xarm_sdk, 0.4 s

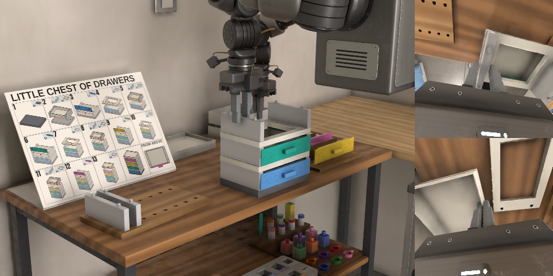R 656 -305 860, 0 -1 -100, -100 -2 0, 2. L 389 106 976, 0 0 -100, -8 -100 0, 24. Camera -587 1286 1361, 65 -71 -28, -74 -68 0
right.set_servo_cartesian([655.7, -305.2, 860.1, 179.9, -0.3, -88.7])
right.set_gripper_position(14)
left.set_servo_cartesian([388.7, 105.7, 975.6, 179.9, 0.1, -4.3])
left.set_gripper_position(184)

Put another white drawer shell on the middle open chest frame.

right.set_servo_cartesian([596.8, -274.5, 920.9, 179.7, 0.1, -89.8])
right.set_gripper_position(0)
left.set_servo_cartesian([398.0, 157.8, 1009.2, 180.0, 0.1, -3.9])
